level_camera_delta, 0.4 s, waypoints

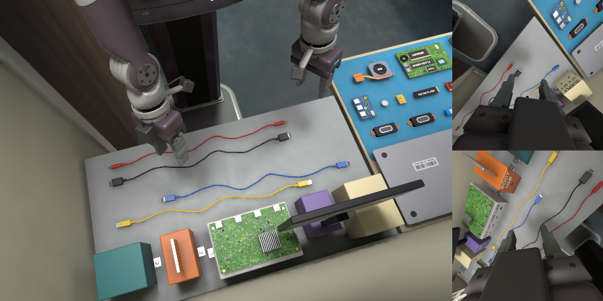R -130 625 228, 13 93 -34, -83 29 47, 53. L 200 618 397, 16 98 -12, 73 -20 -65, 53. Base. Camera 813, -1 94 35, 100 1 0

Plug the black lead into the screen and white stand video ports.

R433541478490538517491 L473541470524522479491 B500500500
